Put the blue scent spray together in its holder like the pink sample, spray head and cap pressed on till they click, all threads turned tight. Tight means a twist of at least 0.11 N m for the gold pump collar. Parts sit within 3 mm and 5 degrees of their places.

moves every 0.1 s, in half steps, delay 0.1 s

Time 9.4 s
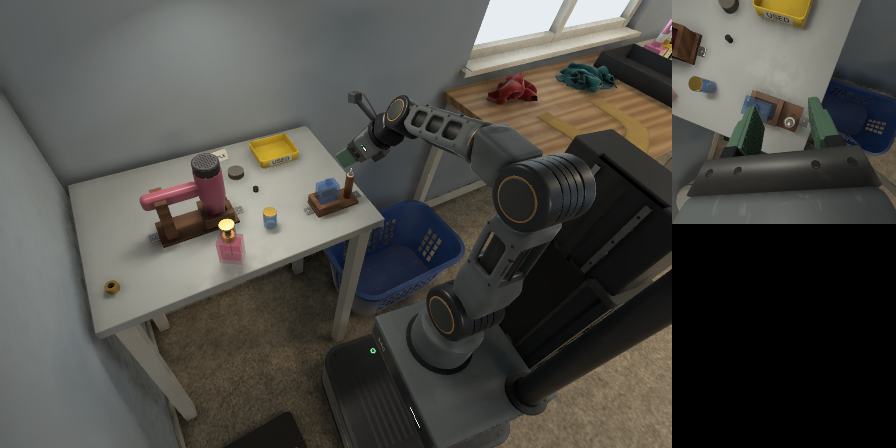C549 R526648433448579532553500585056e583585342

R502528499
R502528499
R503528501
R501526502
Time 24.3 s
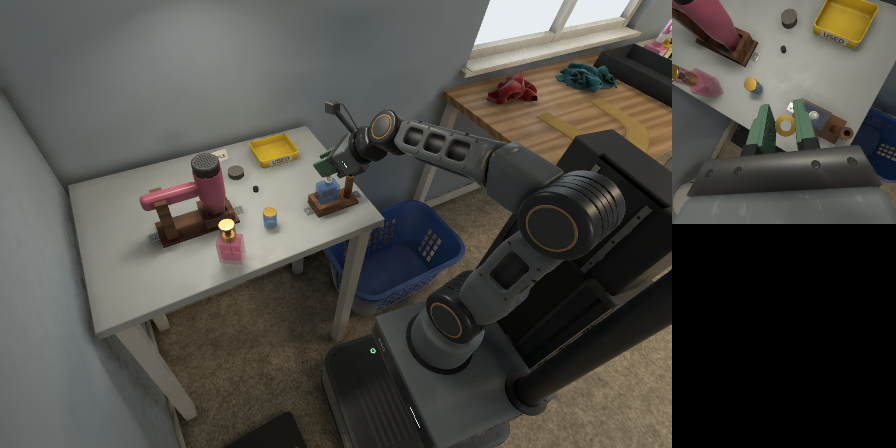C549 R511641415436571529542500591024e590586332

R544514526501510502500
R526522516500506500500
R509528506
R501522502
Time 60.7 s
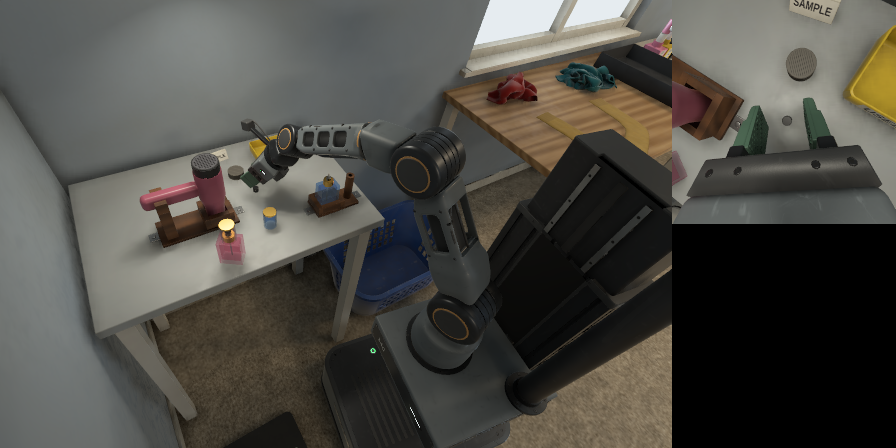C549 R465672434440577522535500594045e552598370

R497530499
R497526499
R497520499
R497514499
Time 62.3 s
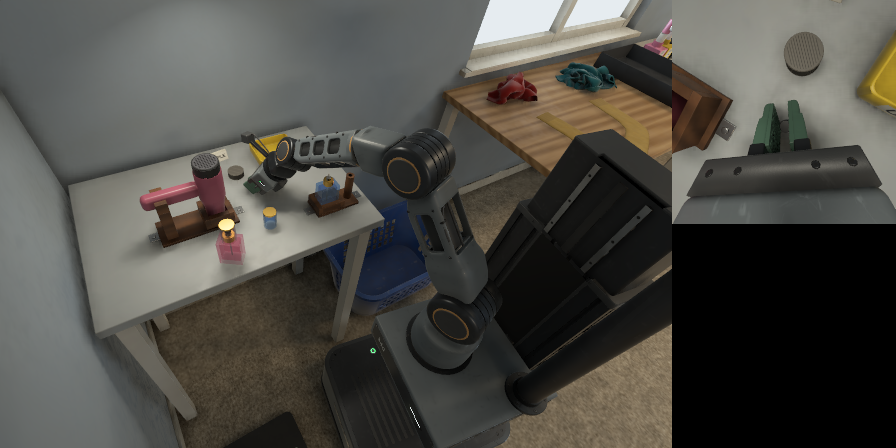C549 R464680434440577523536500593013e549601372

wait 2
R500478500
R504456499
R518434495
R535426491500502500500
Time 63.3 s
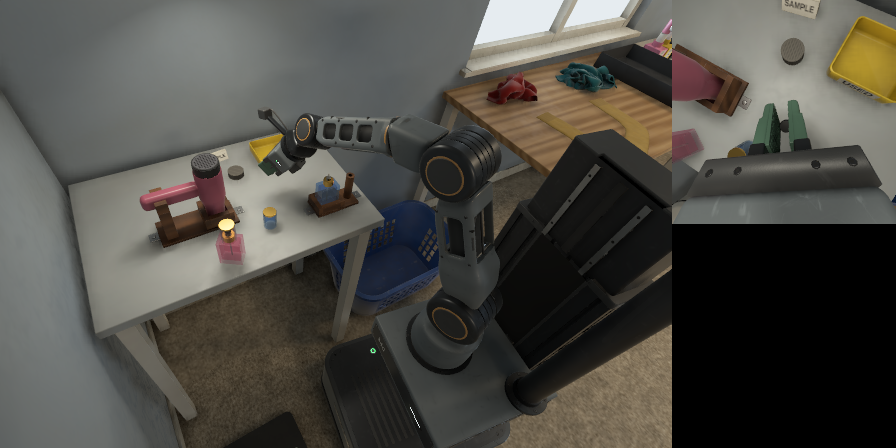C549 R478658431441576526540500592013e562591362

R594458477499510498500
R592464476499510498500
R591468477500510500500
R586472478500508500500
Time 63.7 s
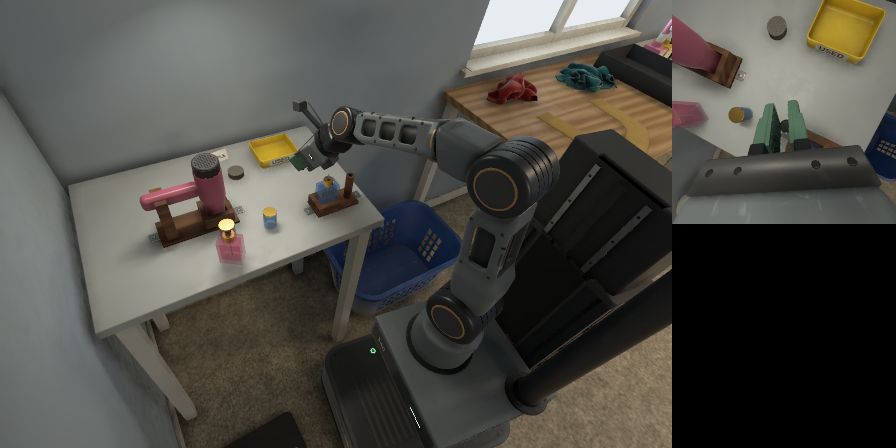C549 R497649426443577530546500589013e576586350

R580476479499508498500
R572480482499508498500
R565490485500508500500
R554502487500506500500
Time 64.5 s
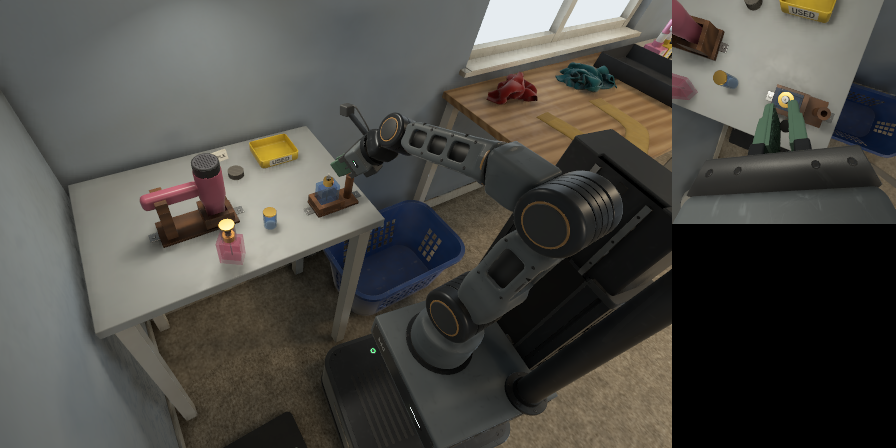C549 R520647420446577534553500585013e589585332

hold
hold
hold
R483500511
R467502520
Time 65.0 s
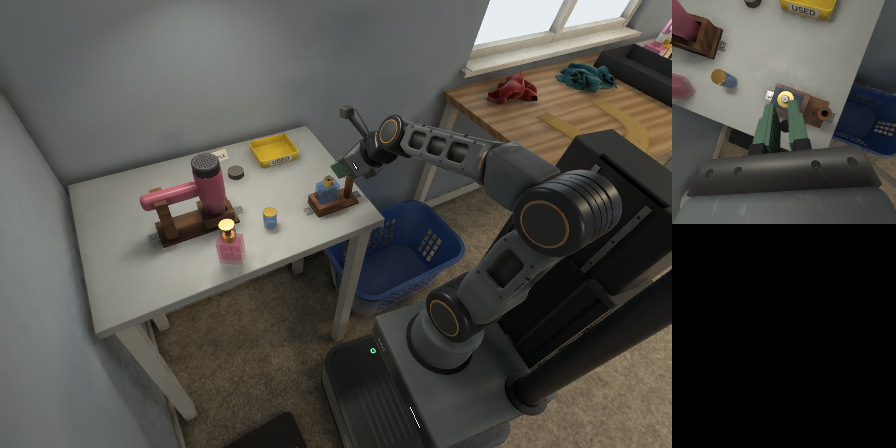C549 R520648420446577534553500585013e589585333

R464506522
R469506519
R482510512
R492516506
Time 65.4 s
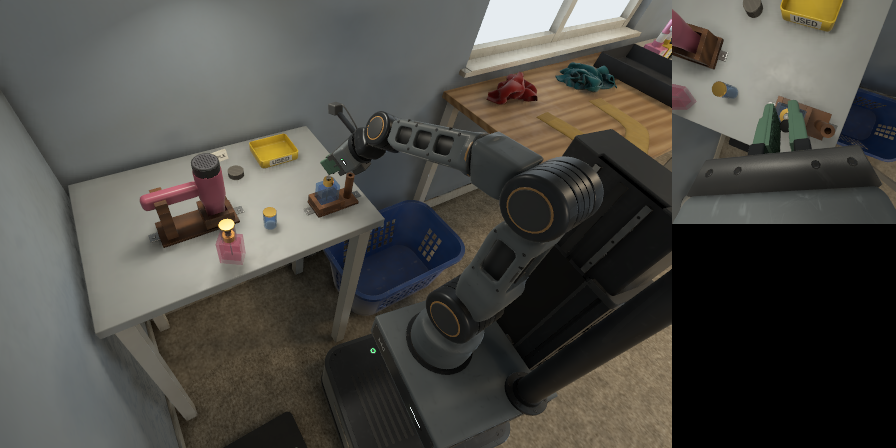C549 R513649424446577534553500585013e585585339

R498514501
R500512500
R500510500
R500510500
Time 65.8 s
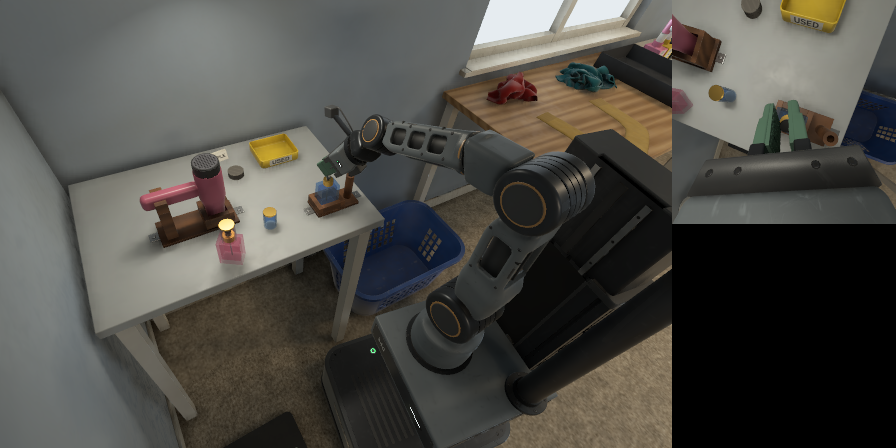C549 R512652425446577534553500585013e584585341

R499514503
R498516504
R497520502
R497524502
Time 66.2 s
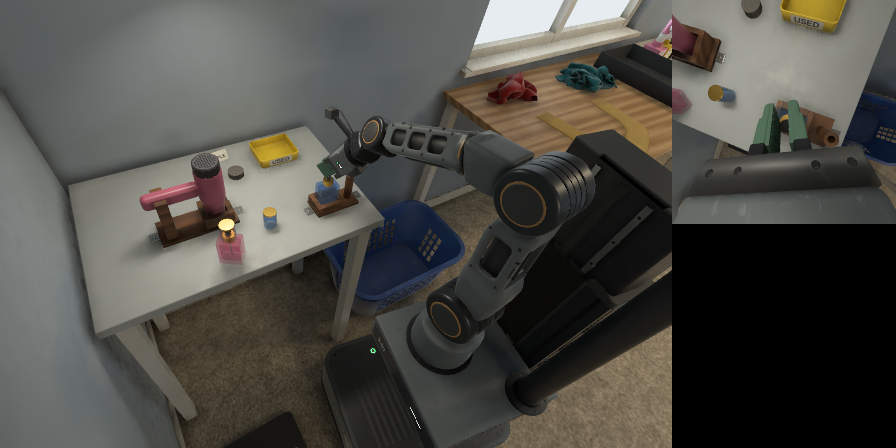C549 R512652425445576535553500585013e583585341

R497526502
R495528503
hold
hold
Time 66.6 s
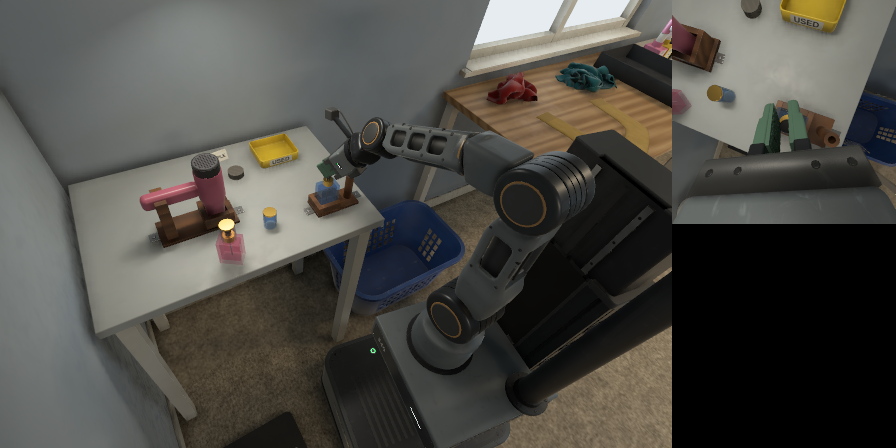C549 R512653425445576535553500585013e583585342

R497522502
hold
R497520502
R500512500
R502502499499500498522
R503500501499500498500
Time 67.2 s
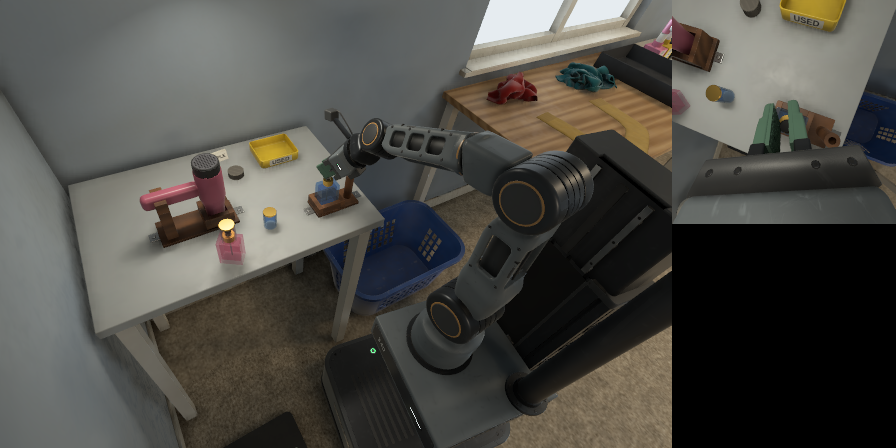C549 R512653425445576535553500585013e583585342

hold
hold
R500500500
hold
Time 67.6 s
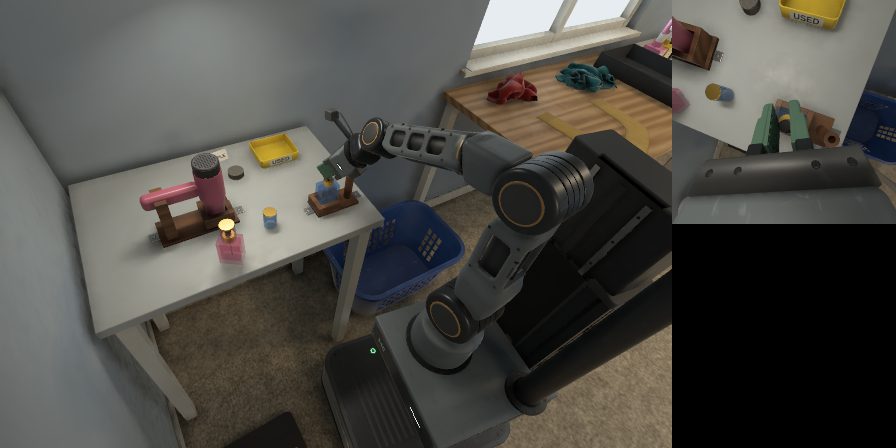C549 R512653425446577534553500585020e583585341

hold
hold
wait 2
R499482498
R494464495500498500500
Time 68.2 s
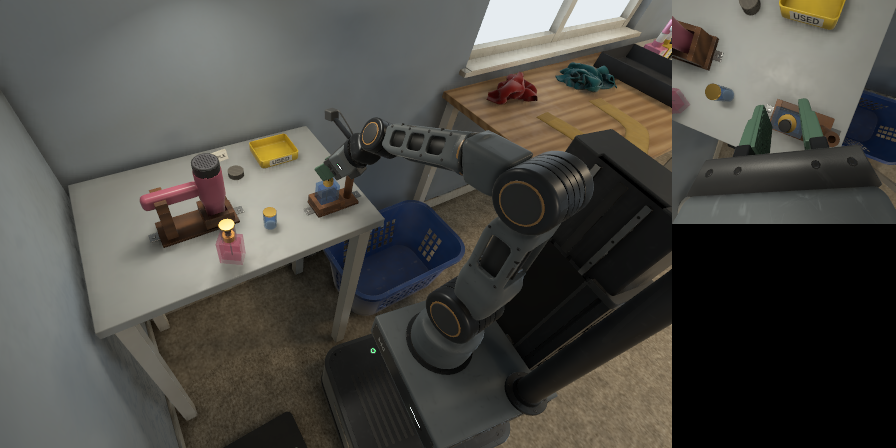C549 R512653425446577534553500585035e583585341

R470464481499488498500
R443478466499480498529
R424498455499474498500
R417512450499470498500
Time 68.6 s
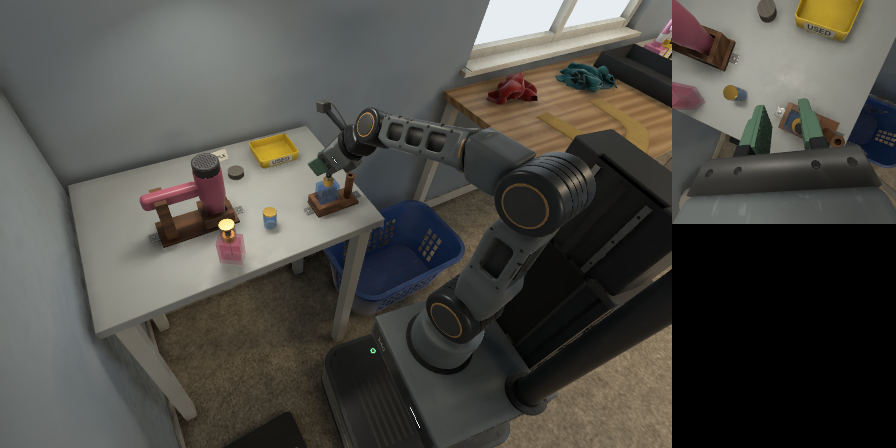C549 R506647421444577530547500588035e583585341

R416524451499470498500
R420528453499472498500
R427530457500474500500
R437534461500476500500
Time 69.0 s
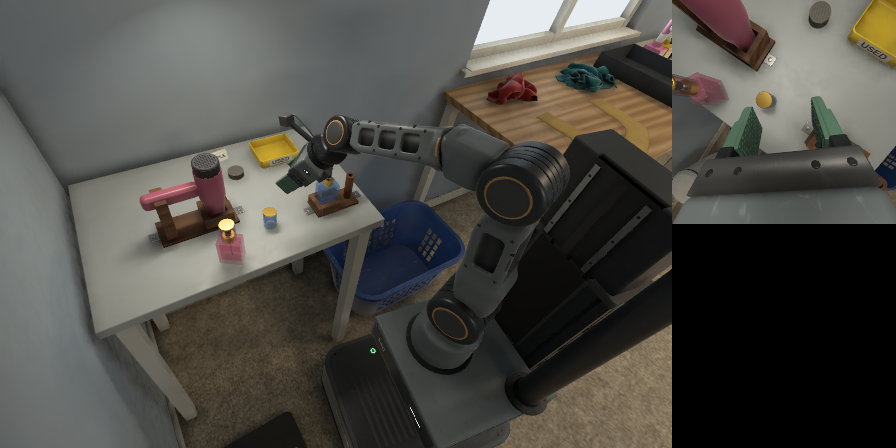C549 R488651411441579517527500596064e577585347

R451538471501482502500
R467542479499488503500
R483540490498494501500
R495536496
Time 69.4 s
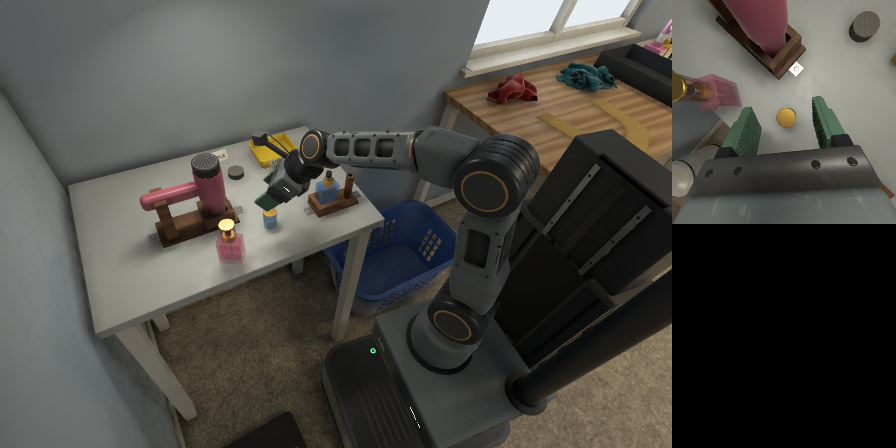C549 R478659404438578509514500599064e570587351

R500522500
hold
R500502500
hold
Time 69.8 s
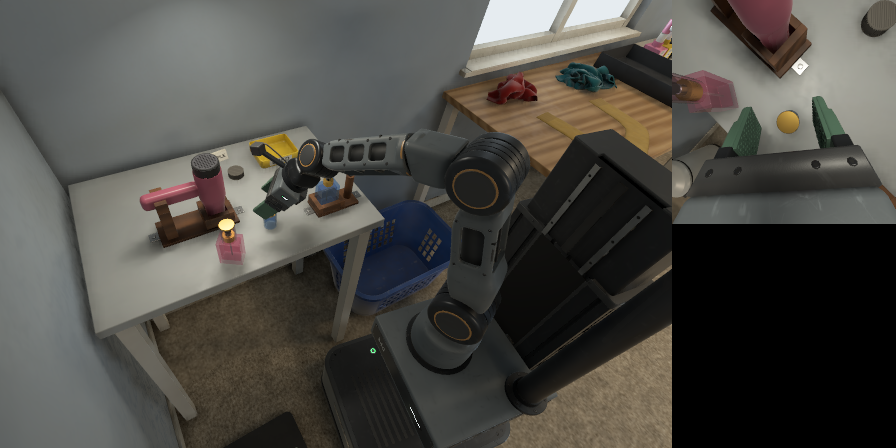C549 R477664404438578508513500599064e568587353

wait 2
R498514501500500500487
R498528501
R498534501
R500532500
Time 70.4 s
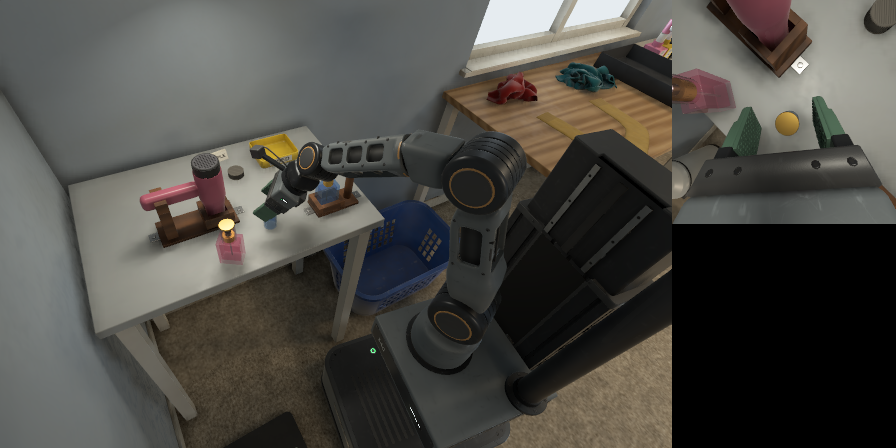C549 R477667404438578508513500599064e567588354

R498530501
R500524500
R500516500
R500508500
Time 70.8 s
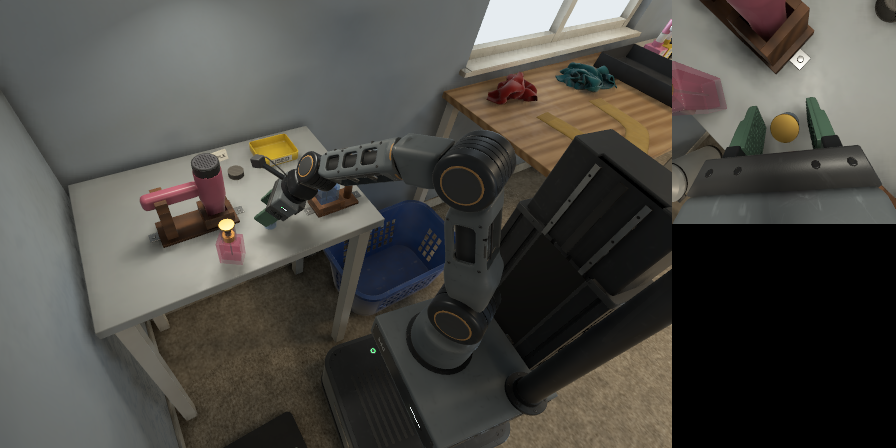C549 R477673404438578508513500599051e564589356

hold
hold
R499500498500500500460
R499500498500500500460
R500500500500500500460
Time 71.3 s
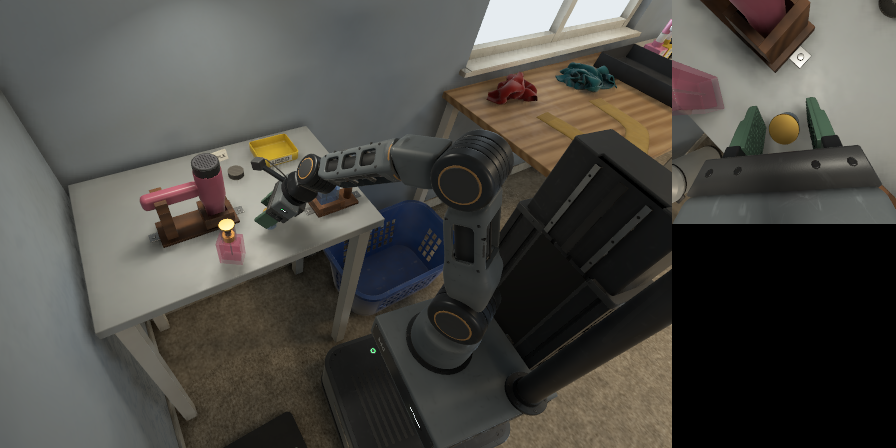C549 R476674404438578508513500599051e564589356

R500500500500500500460
R500500500500500500461
hold
hold
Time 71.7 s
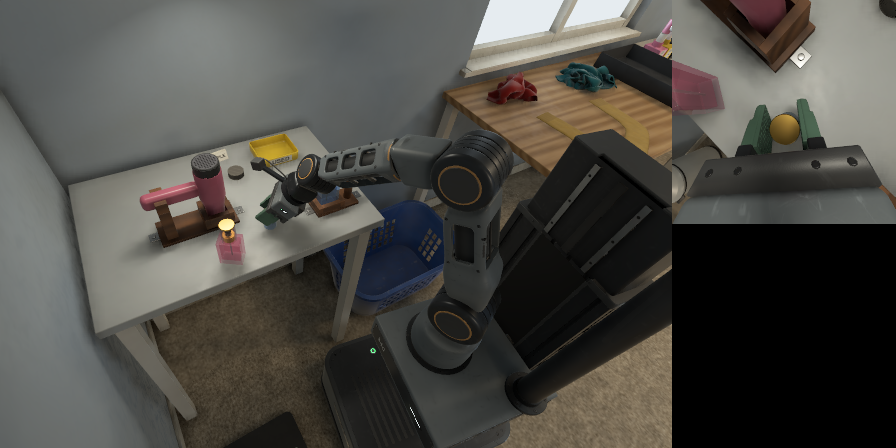C549 R476674404438578508513500599032e564589356

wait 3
R504480502
R509460503500502500500
R528444510500508500500
R547440519500514500500
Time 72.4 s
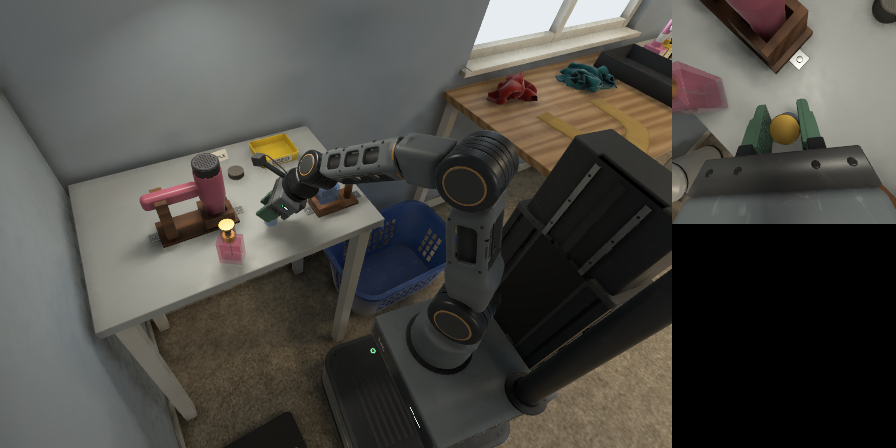C549 R477670404438578508513500599032e566588354

R566436525501518497500
R572436528501520497500
R578436529499522498500
R578442529499524498500
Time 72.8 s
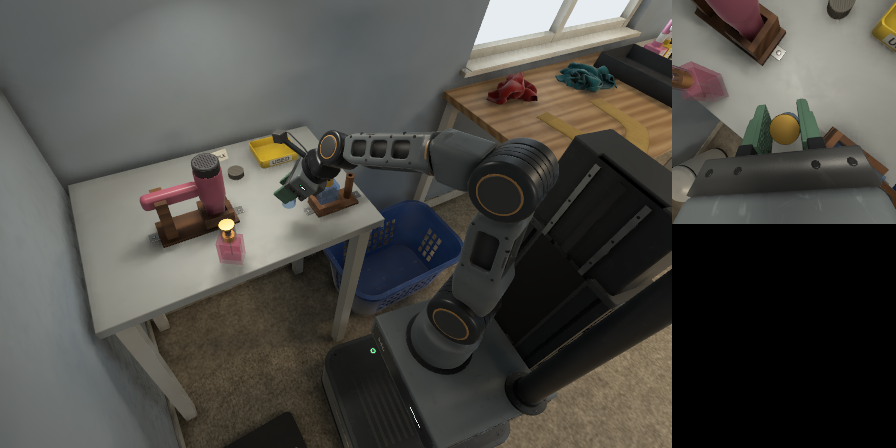C549 R490657409440579516525500597032e577585347

R575446529500524500500
R571448526500522500500
R568454526500520500500
R564460527502518499500
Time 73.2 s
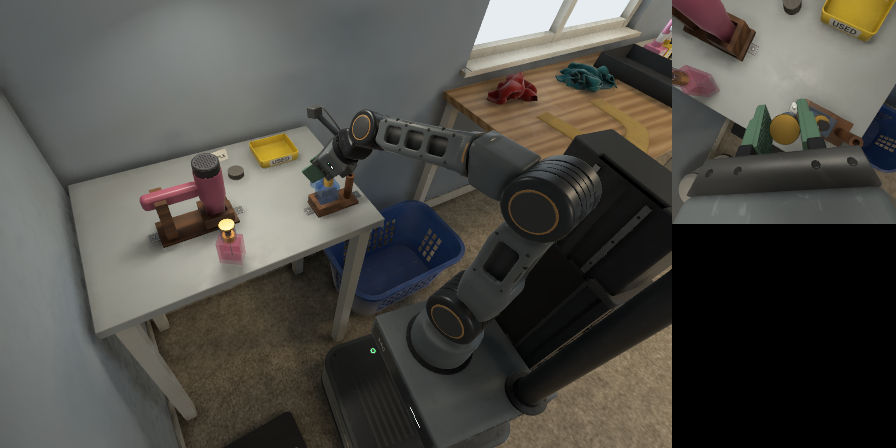C549 R506645415444579525541500591032e586585338

R557472524500516500500
R547486519500514500500
R528508512
R508522504
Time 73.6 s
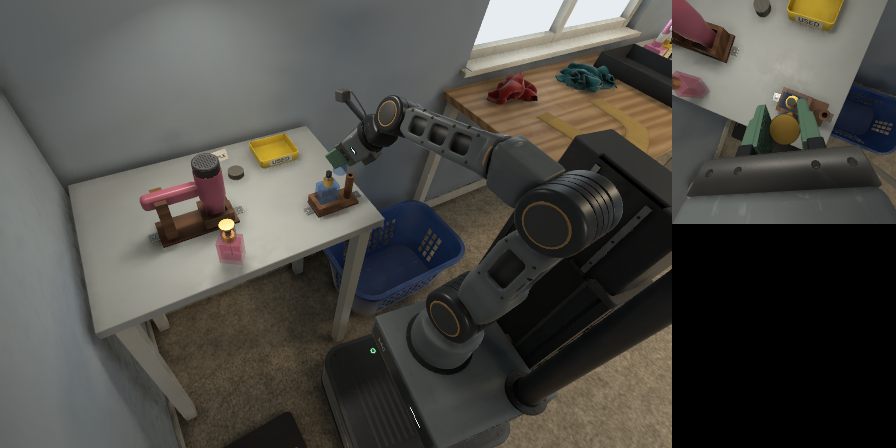C549 R518638420447578532552500585032e589585332

R500520500
R499510498
hold
hold
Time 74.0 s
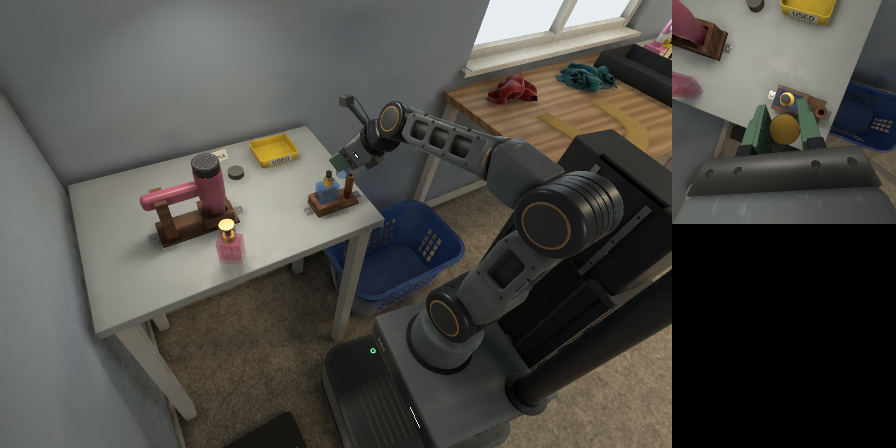C549 R520642420447578533553500585032e589585332

hold
R485502510
R470504520
R464508525500502500500
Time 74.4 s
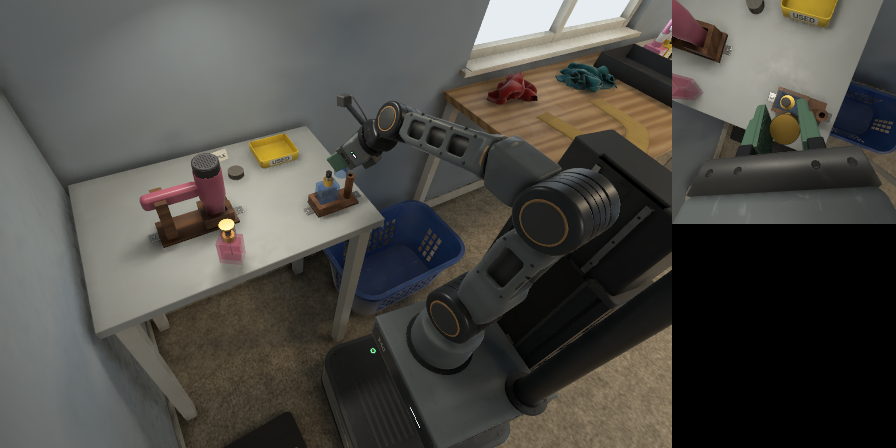C549 R518642422447579533553500585032e588585333

R467512520
R479522512501500502500
R492530506
R498530501
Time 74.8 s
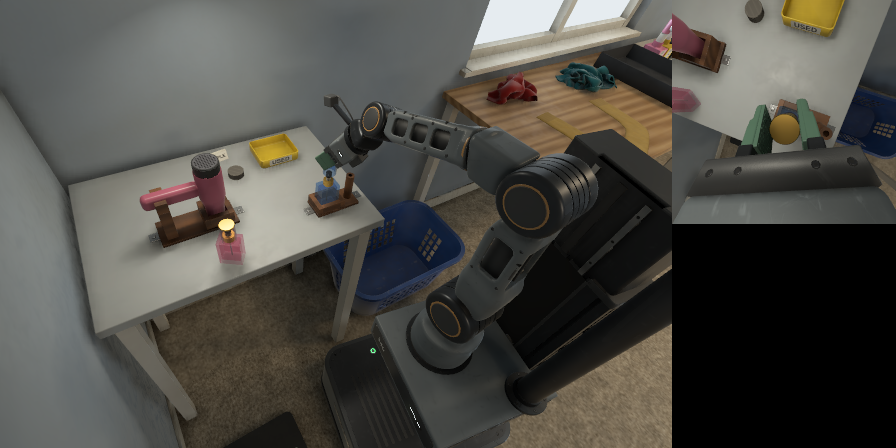C549 R512646425447578533553500585032e584585340

R500530500
R502526499
R502524499
R500520500
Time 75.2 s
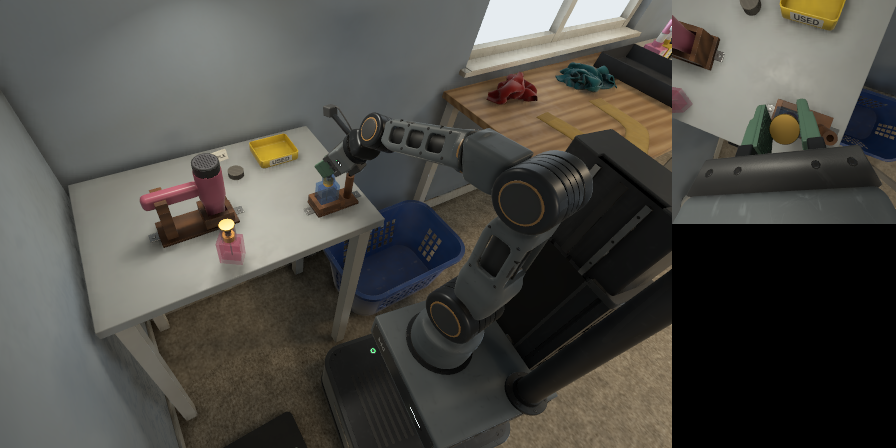C549 R512652425447578533553500585032e583585342

R498518501
R498514501
R498510501
R498514501
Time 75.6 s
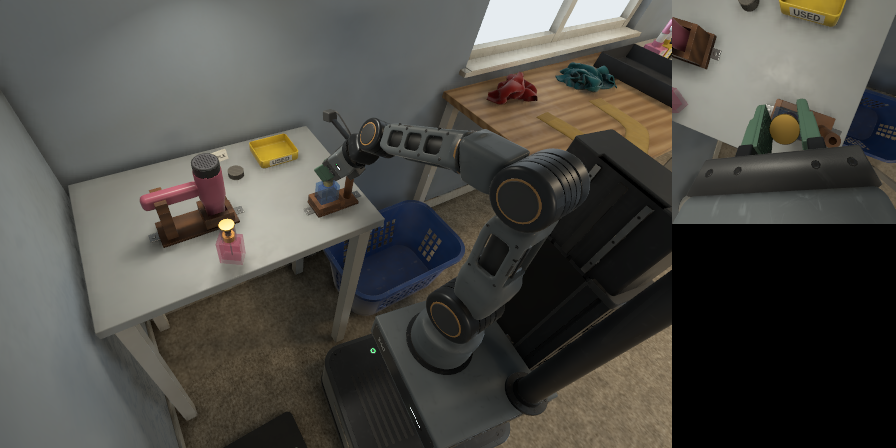C549 R512655425447578533553500585032e582585343

R498518501
R497522502
R497524502
hold
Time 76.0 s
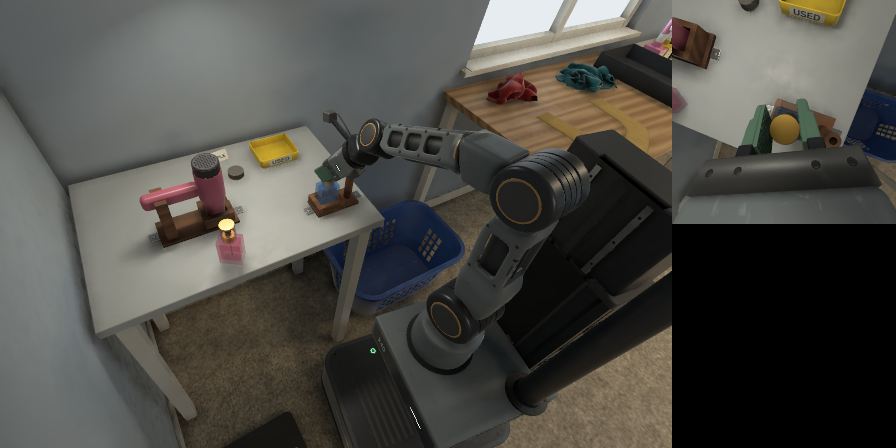C549 R512655425447578534553500585032e582585343

hold
R498512501
R500504500499500498521
R500502500
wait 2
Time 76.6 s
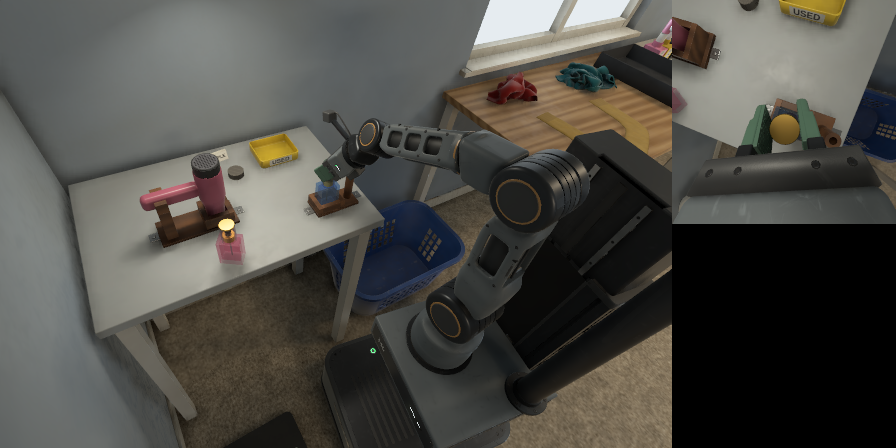C549 R512655425447578533553500585032e583585343

R500498500
hold
hold
hold
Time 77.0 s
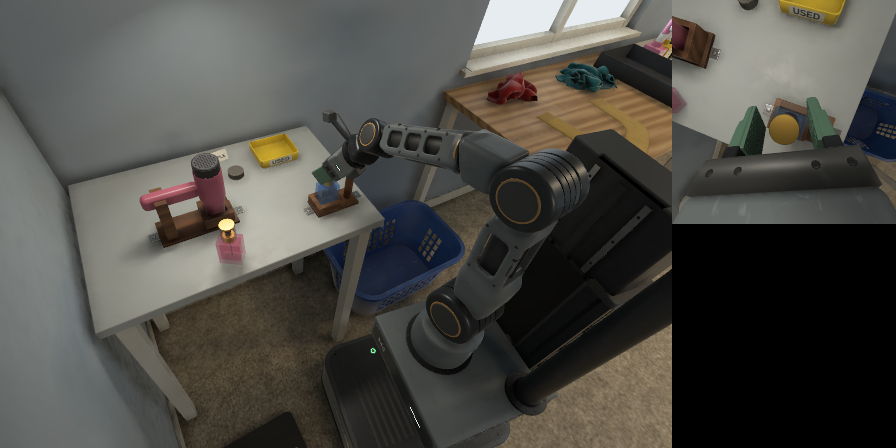C549 R512655425448578533553500585053e583585343

R500484500500500500540
R502464499500500500540
R505444497500500500540
R510432493500500500540
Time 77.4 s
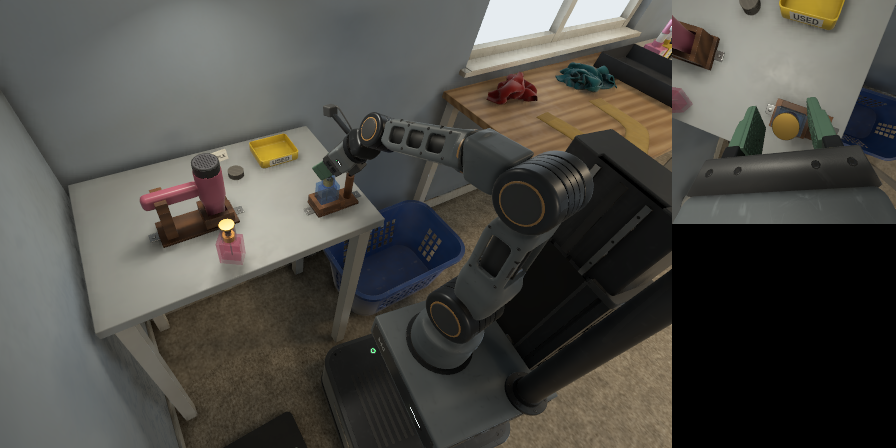C549 R512650425448578533553500585053e583585341

R524426486500500500540
R537426477500500500532
R544438472
R541452472
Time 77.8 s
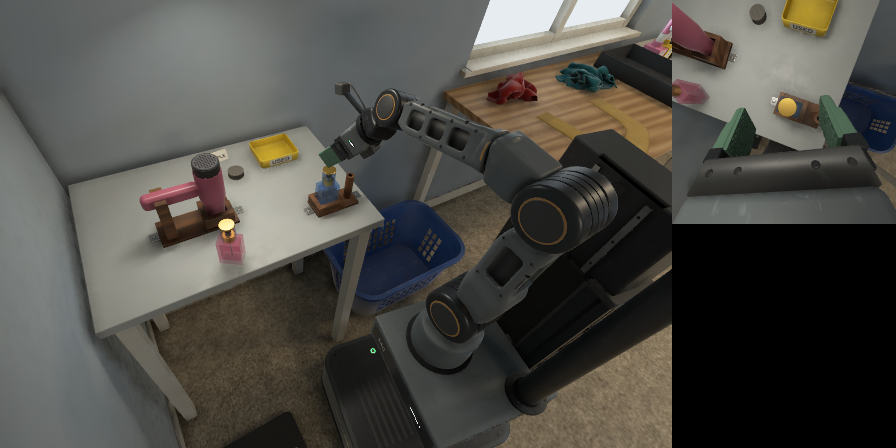C549 R518634421447578533554500584084e588585334

R533468477
R523478484
R513488494
hold
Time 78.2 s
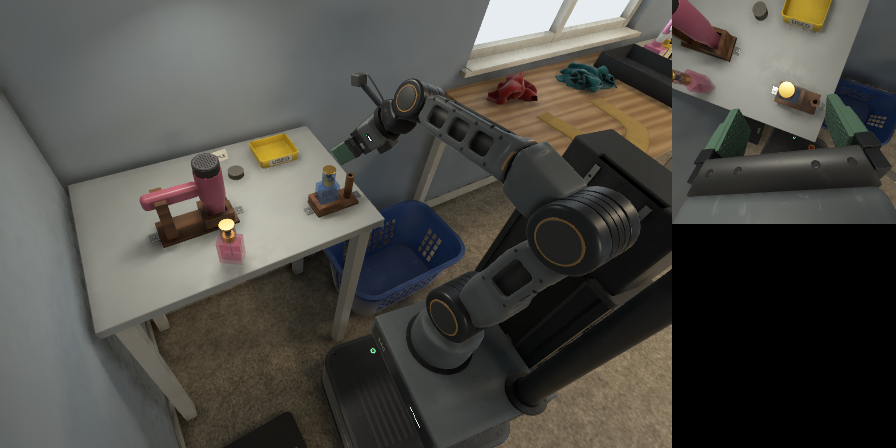C549 R525628417447578533554500584093e592587326

hold
hold
hold
hold
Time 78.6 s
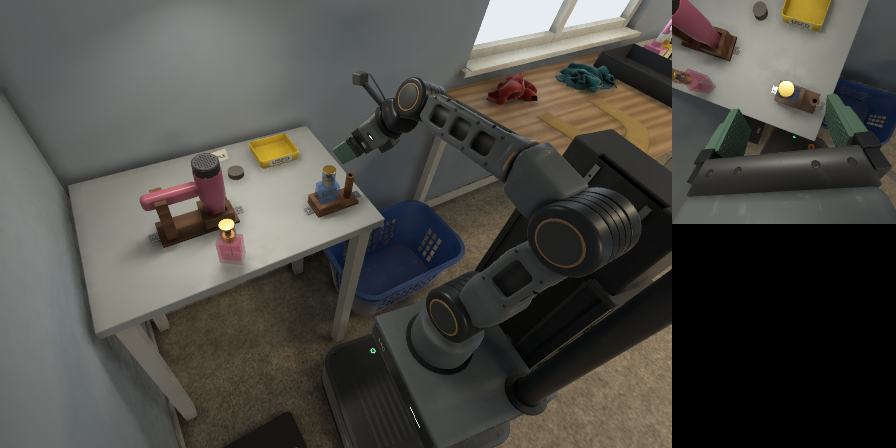C549 R525627417448578533554500584093e592587326

hold
hold
hold
hold
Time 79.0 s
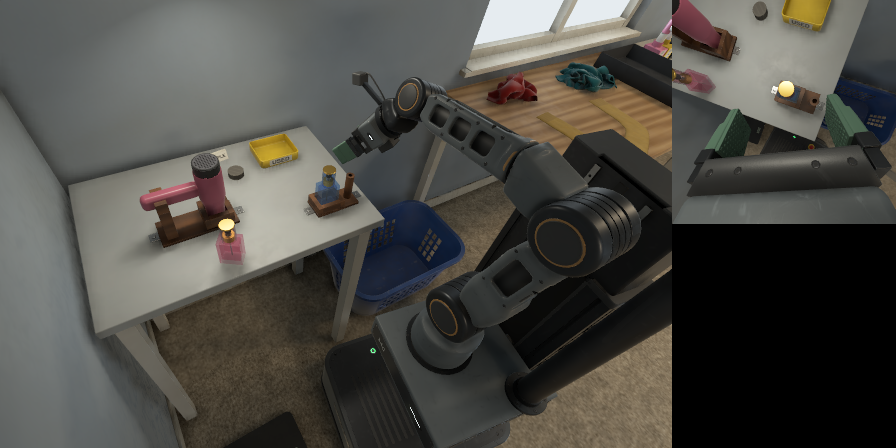C549 R525627417448578533554500584093e592587326

done
